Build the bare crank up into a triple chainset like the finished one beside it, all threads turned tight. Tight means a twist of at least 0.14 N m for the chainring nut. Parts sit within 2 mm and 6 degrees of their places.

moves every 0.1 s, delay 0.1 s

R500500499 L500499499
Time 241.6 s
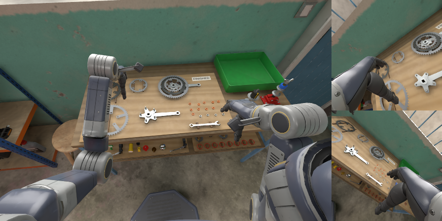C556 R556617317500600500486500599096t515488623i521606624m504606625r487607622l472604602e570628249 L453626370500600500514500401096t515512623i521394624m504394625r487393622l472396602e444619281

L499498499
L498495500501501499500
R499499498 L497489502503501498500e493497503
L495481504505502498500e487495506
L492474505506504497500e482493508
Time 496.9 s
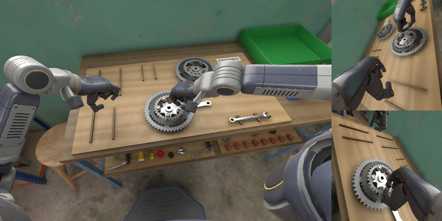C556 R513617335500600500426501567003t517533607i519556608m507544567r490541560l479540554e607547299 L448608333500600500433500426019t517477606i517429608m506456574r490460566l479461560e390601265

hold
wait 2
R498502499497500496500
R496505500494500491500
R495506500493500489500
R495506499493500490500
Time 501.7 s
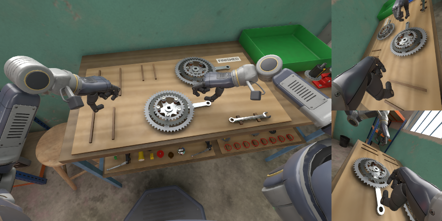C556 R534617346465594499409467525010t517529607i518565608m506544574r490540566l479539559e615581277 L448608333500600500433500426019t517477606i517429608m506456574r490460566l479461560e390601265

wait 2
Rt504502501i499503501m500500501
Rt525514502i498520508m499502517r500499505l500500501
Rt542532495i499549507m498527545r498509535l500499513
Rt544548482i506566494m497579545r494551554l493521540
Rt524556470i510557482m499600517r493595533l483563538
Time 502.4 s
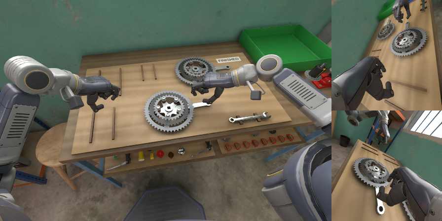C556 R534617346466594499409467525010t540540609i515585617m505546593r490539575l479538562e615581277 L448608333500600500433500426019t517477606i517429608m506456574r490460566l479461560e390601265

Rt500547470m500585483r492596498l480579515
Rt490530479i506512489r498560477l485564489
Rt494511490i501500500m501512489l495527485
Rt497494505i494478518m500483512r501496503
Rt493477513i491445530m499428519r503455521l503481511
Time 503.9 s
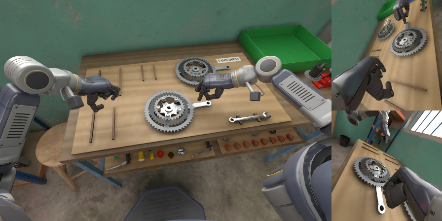C556 R534619346466594500409467525000t522545581i517549625m506544574r490540567l477539560e615582277 L448608333500600500433500426019t517477606i517429608m506456574r490460566l479461560e390601265

R500513499
R500510499
R500507499i500502501e499501501
R500505499i500502501
R500506499
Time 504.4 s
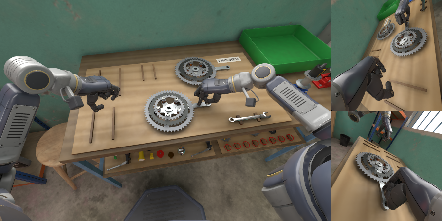C556 R534626346465594500409467525000t521544581i518545624m506544574r490540566l477539560e614586276 L448608333500600500433500426019t517477606i517429608m506456574r490460566l479461560e390601265

R499509499i499503501
R499510499500499499500
hold
Ri499504501
hold
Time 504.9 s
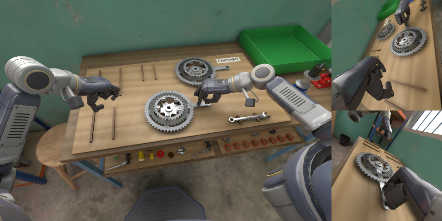C555 R534626347465594500409466525000t521544581i517546624m506544574r490540566l477539560e614586277 L448609333500600500433500426019t517477606i517429608m506456574r490460566l479461560e390601266

hold
Lt504498501i500497501m500500501
Lt526485503i499480507m499501515r500501505l500500501
Lt544466496i501459507m497471546r498491535l499500514
Ri499505502 Lt546448483i506440493m497419544r494449554l492480539
Lt524440470i507448482m499398516r493405533l483438538
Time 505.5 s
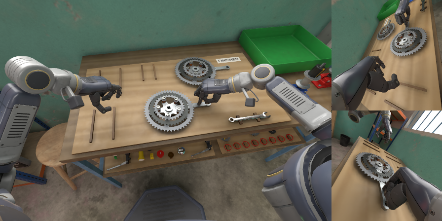C555 R534626347465594500409466525000t521543581i518545624m506544574r490540566l477539560e614586277 L448608333500600500433500426018t550457609i516400617m505448607r490460586l479462568e390601266

Lt497448469i509470483m501420487r494404498l481422515
Ri499506502 Lt488469480i506488490r498440477l484438490
Lt490488493i503500501m500492493
Ri499507502 Lt496506506i495522519m499519511r500504503l497494495
Lt493522512i491555530m499567516r502545521l502518511
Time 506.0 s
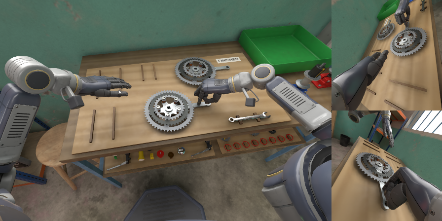C555 R534626347465594500409466525000t521544581i517546624m506544574r490540566l477539560e614586277 L448608333500600500433500426028t559398576i526359600m504353608r482357599l458382590e390601266

R499510499 Lt483536512i492582523m501597484r506589505l513561509
Ri498508502 Lt471545501i497572509m502581458r507591466l519575483
Lt471538496i500544498m502540455r505559450l516558461
Lt479524493
Lt491510496m501502493r501502487
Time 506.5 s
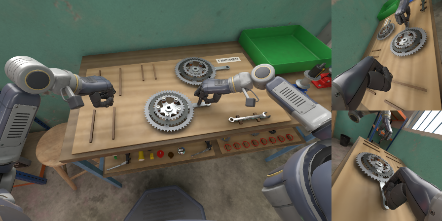C555 R534626347465594500409466525000t521544581i517546624m506544574r490540566l477539560e614586277 L448608333500600500433500426000t529449585i517447626m506456581r490460576l476460572e390601266

Ri498509502 Lt495503496i500504499m500500495r500500494l501501494
L503500500l500500496
L508500501501500499500
Ri498510503 L515500503501500497500t499500499l500499498
L523500505502500496500e506501509
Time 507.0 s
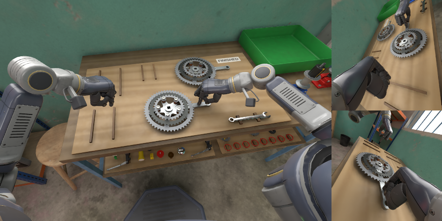C555 R534626347465594500409466525000t521544581i517546624m506544574r490540566l477539560e614586277 L450608334501600501433502426000t521455581i517452625m506456574r490460567l478462560e391602267

L532500508503500496500e509502513
L542500509504500494500e515504517
Ri498510502 L548500510504500493500e518506518
L549501510505500493500e520506519
L549501510505499493500
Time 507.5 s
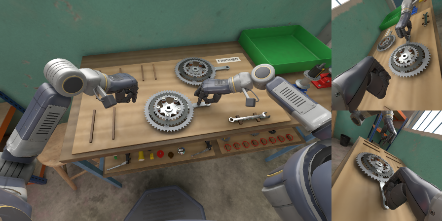C555 R535626347465594500409466525000t521544581i517548624m506544574r490540566l477539560e613586277 L472608338511599507433513427000t521455581i517452625m506456574r490460567l478461560e397604274

Ri498511503 L549500510505499493500
L548502511505500493500
L547506511505500493500
L540511508504500493500e520509505
Ri498510502 L527517505504500494500
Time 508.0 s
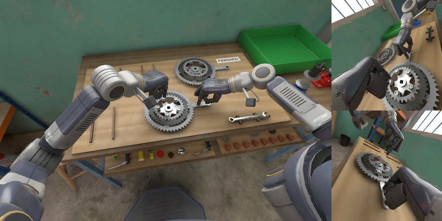C555 R534626347465594500409466525000t521544581i517548625m506544574r490540566l477539560e613586277 L500610344524596515436527428000t521455581i517452625m506456574r490460567l478461560e410607284

Ri498509502 L514518503503500496500
Ri498510502 L505514501502500498500
Ri497514503 L500507501
L499503501500500499500
Ri498508503 L499501500
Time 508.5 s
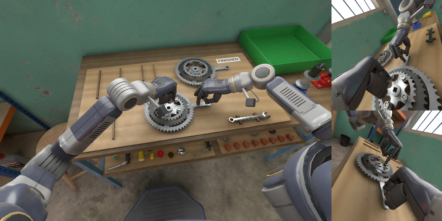C555 R534626347465594500409466525000t521544581i517549624m506544574r490540566l477539560e613586277 L506617345528594519438533429000t521455581i517452625m506456574r490460567l478461560e415612281

hold
Ri499507503
Ri499507502
hold
L499500501
Ri498509502
Ri498510503 L499501501
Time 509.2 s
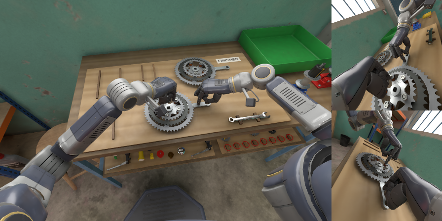C555 R534626347465594500409466525000t521544581i517548624m506544574r490540566l477539560e613586277 L506617345529594518438533429000t521455581i517452625m506456574r490460567l478461560e415612281

Ri498511503
Ri498507502 L499500500
Ri498510503
hold
Ri498511503
Ri498509502
Ri498508502
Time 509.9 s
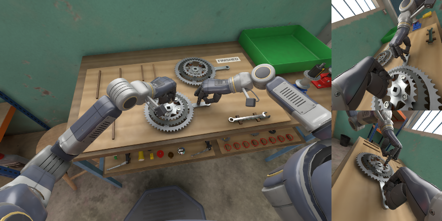C555 R534626347465594500409466525000t521544581i517549625m506544574r490540566l477539560e613586277 L506617345529594518438533429000t521455581i517452625m506456574r490460567l478461560e414612281

Ri499506501 L499501500
Ri499505501 L499504500
Ri498509502 L499508501
Ri499502501 L499508501
Ri499501501 L499507501
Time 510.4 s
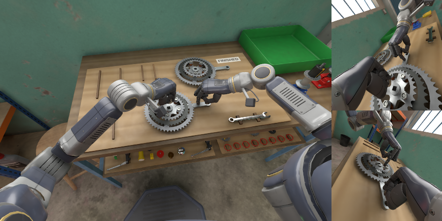C555 R534626347465594500409466525000t521544581i517549623m506544574r490540566l477539560e613586277 L506619346529594518438533429000t521455581i517452625m506456574r490460567l478461560e415613280

Ri500499501 L498504506
Ri500499500 L497501513
Ri500501500 L503499514
Ri500498499 L512500510
Ri500501500 L515500501
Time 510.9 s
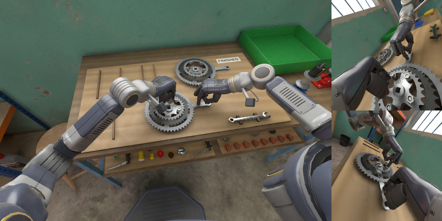C555 R534626347465594500409466525000t521544581i518546623m506544574r490540566l477539560e614586277 L507621350529594518438533429000t521455581i517452625m506456574r490460567l478461560e416612281

Ri500497499 L514499491
Ri500499500 L506499485e500504496
L497500483e495505491
Ri500497499 L487500490
Ri501494498 L482501498
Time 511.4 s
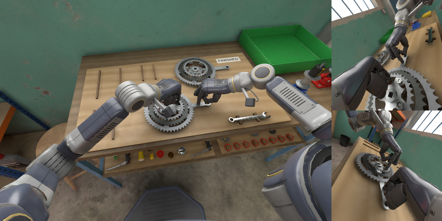C555 R534626347465593500409466525000t521544581i517547624m506544574r490540566l477539560e613586277 L510620345529594518437533429000t521455581i516446626m506456574r490460567l478461560e417612282

Ri501493497 L483500509i501506498
Ri502492496 L487500518i501504499
L501500516
Ri502492496 L512500510i500499500
Ri501493497 L516499500i499498501
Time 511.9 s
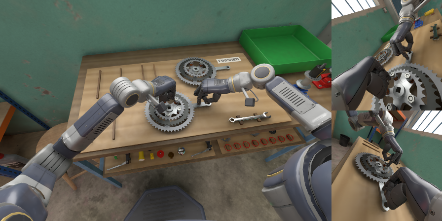C555 R534626347465594500409466525000t521544581i519544623m506544574r490540566l477539560e614586277 L507621350529594518438533429000t521455580i518455624m506456574r490460567l478461560e416611281

L514500491i499497501
Ri499494497 L508500483i499498501
Ri500493497 L498500481i500501500
L489500488i501505498
L483500497i501509498e489501491
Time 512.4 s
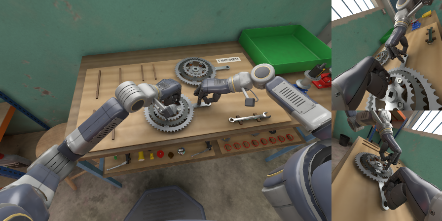C555 R534626347465594500409466525000t521544581i520544623m506544574r490540566l477539560e613586277 L510621345529594518437533429000t521455580i516445626m506456574r490460567l478461560e418613281

L483500509e490496498
Ri499492496 L486500518i500504499e494493505
Ri499493496 L500501515
L512500509i500499500
Ri501495498 L516500500i500499500
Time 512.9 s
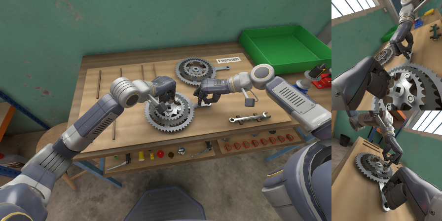C555 R534626347465594500409466525000t521544581i518541622m506544574r490540566l477539560e614586277 L507621350529594518438533429000t521456580i517454624m506456574r490460567l478461560e416611281

L514500492
L508500484i500498501
Ri501495497 L500501480
L489501487
Ri499495497 L482501497
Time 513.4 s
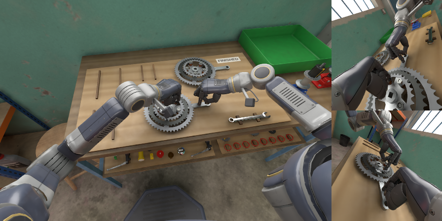C555 R534626347465594500409466525000t521543581i520543623m506544574r490540566l477539560e613586277 L510621345529594518437533429000t521455580i517448626m506456574r490460567l478461560e417613281

Ri498496498 L483500508i500505498
Ri498498499 L487500518
L502501515
L512500509
Ri498501500 L515499500e506496509
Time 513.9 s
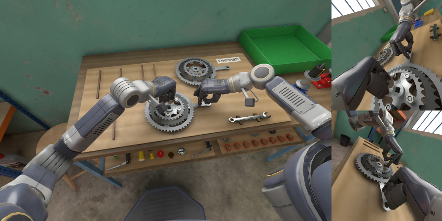C555 R534626347465594500409466525000t521544581i519540621m506544574r490540566l477539560e614586277 L507621350529594518438533429000t521456580i518455624m506456574r490460567l478461560e416612281

L514500492
L509500484i500498501
L501501479i500498501
L489501486i500502500
L482501497i500504499
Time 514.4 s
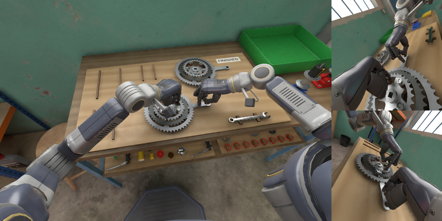C555 R534626347465594500409466525000t521544581i518543622m506544574r490540566l477539560e613586277 L510621345529594518437533429000t521455580i517447626m506456574r490460567l478461560e417613281

L483501509i500504499
Ri499497499 L486500518i500503499
Ri499497499 L494500513
Ri499498499
hold
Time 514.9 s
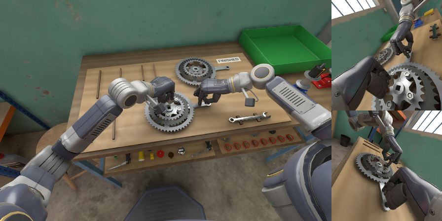C555 R534626347465594500409466525000t521544581i518540622m506544574r490540566l477539560e614586277 L505621350529594518438533429000t521455580i517453624m506456574r490460567l478461560e415612280

Ri499500499 Li500499500
Ri498500500
hold
L501501499i500501500
L502501499i500502500
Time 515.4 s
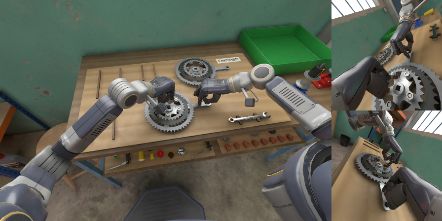C555 R534626347465594500409466525000t521544581i518541622m506544574r490540566l477539560e614586277 L505621350529594518438533429000t521455580i517452624m506456574r490460567l478461560e415612280

Ri498501500 Li500501500
Li500499500
Ri498501500
Ri498502500
L503500502
L510500506i500498501
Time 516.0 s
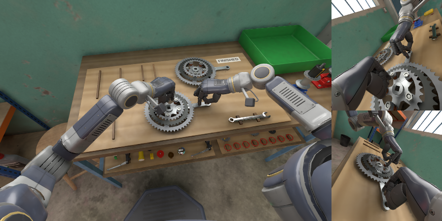C555 R534626347465594500409466525000t521544581i518542622m506544574r490540566l477539560e614586277 L505621349529594518438533429000t521456580i518454624m506456574r490460567l478461560e415612280

L514500504
Ri497502501 L515500496
Ri498502501 L512500487e504502500
Ri498501501 L504500482i500501500e498505493
Ri498500500 L493501485i500503499
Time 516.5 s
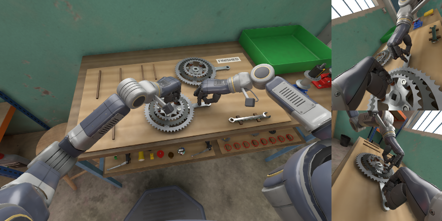C555 R534626347465594500409466525000t521544581i518542622m506544574r490540566l477539560e614586277 L511621349529594518438533429000t521455580i517449626m506456574r490460567l478461560e418612283

Ri499498499 L484501494i500503499
Ri499497499 L483500504
L486500515i500503499
Ri500496498 L497500516
L508500514
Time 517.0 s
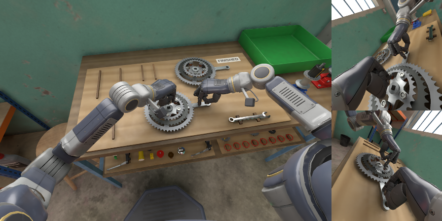C555 R534626347465594500409466525000t521544581i518541622m506544574r490540566l477539560e614586277 L506621348529594518438533429000t521455580i518454624m506456574r490460567l478461560e415613280

Ri499499499 L515500507
L517500497i499495502
L514501487i499494502
L507501480i499497501
L495500483i499499500
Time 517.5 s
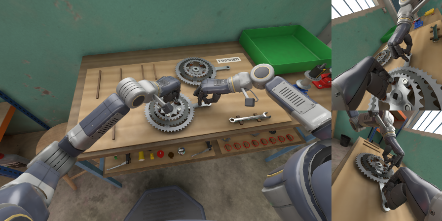C555 R534626346465594499409466525000t521544581i519540621m506544574r490540566l477539560e614586277 L511621349529594518438533429000t521456580i517449626m506456574r490460567l478461560e418612283

L485500492e490503489
L483501503i500504499e489498495
Ri500496498 L485500515i500505499
Ri500495498 L494500518i500501500
Ri500496498 L507501515
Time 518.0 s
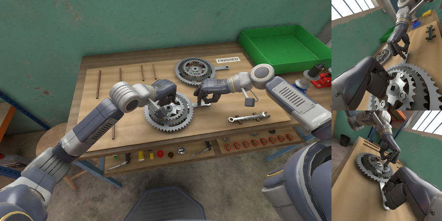C555 R534626347465594500409466525000t521544581i518542622m506544574r490540566l477539560e613586277 L506621347529594518438533429000t521455580i518454624m506456574r490460567l478461560e415613280

L515500506i500499500
L516500495i500498501
Ri500498499 L514500486i499497501
L511500479
L507500479i499494502
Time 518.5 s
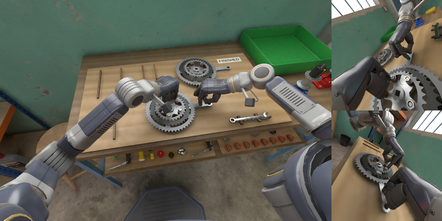C555 R534626347465594500409466525000t521544581i519536619m506544574r490540566l477539560e615586277 L509621350528594519438533428000t521456580i518456623m506456574r490460567l478461560e419611283

L507500484i499497501
hold
Ri498504502 Li500498501
Ri498505503
L508498495
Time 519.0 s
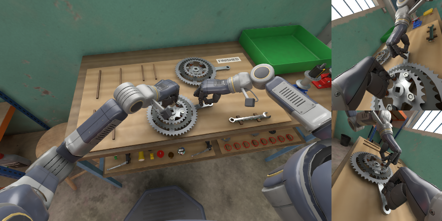C555 R534626346466594499409467525000t521544581i520534618m506544574r490540566l477539560e614586277 L509621346528594519438533428000t521455580i517452625m506456574r490460567l478461560e418613280

Ri498506503 L508494495
L506491492i500498501
Ri498506503 L500490489
Ri497507504 L495492490i500502500
L494497494i500502499
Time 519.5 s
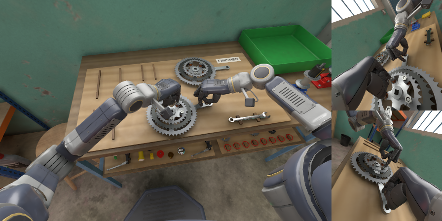C555 R534626347465594499409467525000t521544581i519536619m506544574r490540566l477539560e614586277 L509618344529594518438533429000t521455580i517450625m506456574r490460567l478461560e417613281

Ri497507503 L497501497
Ri497507503 L499501499
Ri497508503
Ri497508504
Li500498501
hold
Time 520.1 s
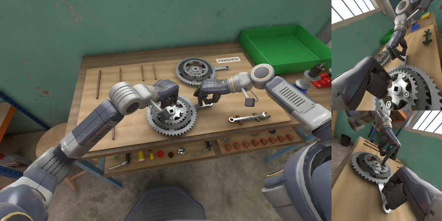C555 R534626347465594499409467525000t521544581i520536618m506544574r490540566l477539560e614586277 L508617342529594518438533429000t521456580i518454624m506456574r490460567l478461560e416613280

hold
hold
hold
hold
L499505500
L499510500e498503495
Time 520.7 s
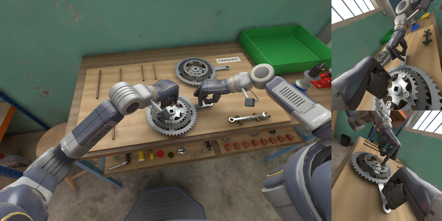C555 R534626347465594499409467525000t521544581i520536618m506544574r490540566l477539560e614586277 L508617342529594518438533429000t521456580i518452625m506456574r490460567l478461560e416613280

L499510500e498503495
L499507502e499502497
Ri496509504 L498504508e499498502
L498501515
L505500515
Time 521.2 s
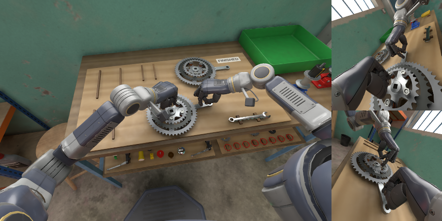C555 R534626347466594499409467525000t521544581i519536618m506544574r490540566l477539560e614586277 L507621344529594518438533429000t521456580i518453624m506456574r490460567l478461560e415614278

L513500510
L515500500
Ri497508505 L515500490i499495502
L512500481i499495502
L509500477i499494502
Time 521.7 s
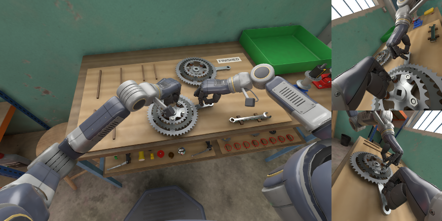C555 R535626346466594499409467525000t521544581i520533616m506544574r490540566l477539560e615586277 L511621347527594519438533428000t521456580i518457623m506456574r490460567l478461560e419612282

Ri497510506 L508500481i499493502
hold
Ri495514507 Li499495502
Ri496511505 Li499494502
Ri495516507 L507499494
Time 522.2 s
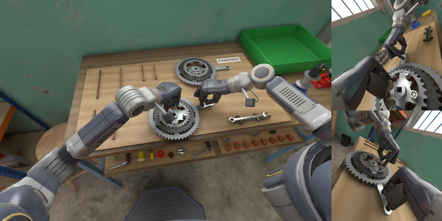C555 R534626346466594499409467525000t521543581i520532617m506544574r490540566l477539560e614586277 L510621343528594519438533429000t521456580i517452625m506456574r490460567l478461560e418614279

Ri495514507 L507495494
Ri494517508 L501491496i501504499
L487490495i501506499
Ri494516507 L474492494i501505499e484501487
Ri494517507 L469497493i500504499e481503481
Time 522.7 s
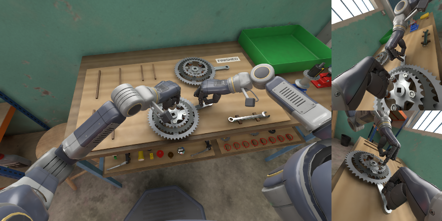C555 R534626346466594499409467525000t521544581i520535618m506544574r490540566l477539560e613586277 L508617341529594518438533429000t521455580i517449626m506456574r490460567l478461560e417614280

L470500493
L479501495
Ri494518508 L488502498i500501500
L495502499
Ri494519508
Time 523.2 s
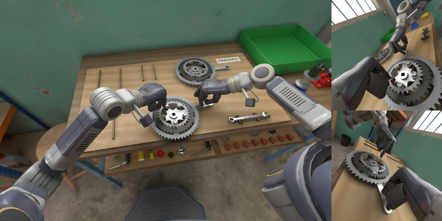C555 R534626346466594499409467525000t521544581i520535617m506544574r490540566l477539560e614586277 L497617338529594518438533429000t521455580i517452625m506456574r490460567l478461560e410616271

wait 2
Ri493519508
hold
L498500502
hold
L499501502
hold
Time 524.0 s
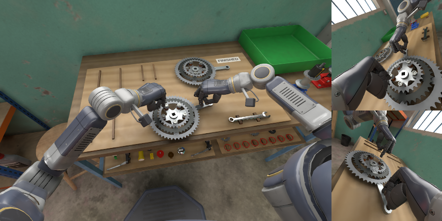C555 R534626346466594499409467525000t521544581i520535617m506544574r490540566l477539560e614586277 L496617338529594518438533429000t521455580i517452624m506456574r490460567l478461560e410616271

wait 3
Ri494519508
hold
hold
L499504500
L499508500
L499509500
